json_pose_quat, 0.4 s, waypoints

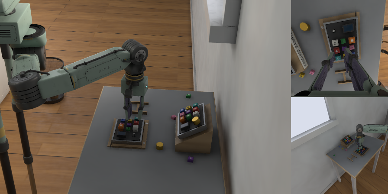R 618 -185 873, 0 1 -100, -96 28 0, 28. Base. Camera 603 -1417 1694, 4 85 -52, 100 -3 2
{"arm": {"position": [0.618, -0.185, 0.873], "rotation": [0.004, -0.599, 0.801, 0.003], "gripper": 0.028}, "base": [0.000, 0.000, 0.000]}

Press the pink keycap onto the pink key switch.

{"arm": {"position": [0.746, -0.123, 0.863], "rotation": [0.004, -0.392, 0.920, 0.002]}}
